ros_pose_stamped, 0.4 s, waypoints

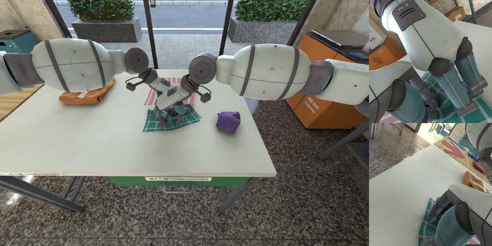R 639 56 839, 0 0 -100, 0 100 0, 34, tips 21 31 153, 30 85 155, 6 86 155. L 722 59 820, 0 -2 -100, 0 100 -2, 0, tips 19 -46 152, 31 -61 154, 6 -54 151. Base. Head 0 48. Camera 245 0 1270, 67 0 -74, 0 -100 0
right_pose: {position: {x: 0.6388, y: 0.0556, z: 0.8389}, orientation: {x: -0.001, y: 1.000, z: -0.002, w: 0.002}}
right_gripper: {position: 0.0344}
right_thumb: {thumb_x: 0.0214, thumb_y: 0.0306, thumb_z: 0.1531}
right_index: {index_x: 0.0296, index_y: 0.0852, index_z: 0.1546}
right_middle: {middle_x: 0.0057, middle_y: 0.0856, middle_z: 0.1546}
left_pose: {position: {x: 0.7223, y: 0.0593, z: 0.8204}, orientation: {x: 0.002, y: 1.000, z: -0.009, w: 0.001}}
left_gripper: {position: 0.0000}
left_thumb: {thumb_x: 0.0195, thumb_y: -0.0462, thumb_z: 0.1522}
left_index: {index_x: 0.0306, index_y: -0.0609, index_z: 0.1544}
left_middle: {middle_x: 0.0061, middle_y: -0.0536, middle_z: 0.1507}
base: {forward: 0.0000, left: 0.0000, turn_left: 0.000}
head: {pan: 0.003, tilt: 0.838}

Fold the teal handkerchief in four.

right_pose: {position: {x: 0.6411, y: 0.0538, z: 0.8334}, orientation: {x: 0.000, y: 1.000, z: -0.002, w: 0.002}}
right_gripper: {position: 0.0346}
right_thumb: {thumb_x: 0.0213, thumb_y: 0.0301, thumb_z: 0.1534}
right_index: {index_x: 0.0295, index_y: 0.0853, index_z: 0.1546}
right_middle: {middle_x: 0.0057, middle_y: 0.0857, middle_z: 0.1546}
left_pose: {position: {x: 0.7227, y: 0.0593, z: 0.8169}, orientation: {x: 0.001, y: 1.000, z: -0.011, w: 0.000}}
left_gripper: {position: 0.0009}
left_thumb: {thumb_x: 0.0249, thumb_y: -0.0764, thumb_z: 0.1393}
left_index: {index_x: 0.0280, index_y: -0.0392, index_z: 0.1440}
left_middle: {middle_x: 0.0063, middle_y: -0.0503, middle_z: 0.1492}
base: {forward: 0.0000, left: -0.0002, turn_left: 0.000}
head: {pan: 0.016, tilt: 0.836}
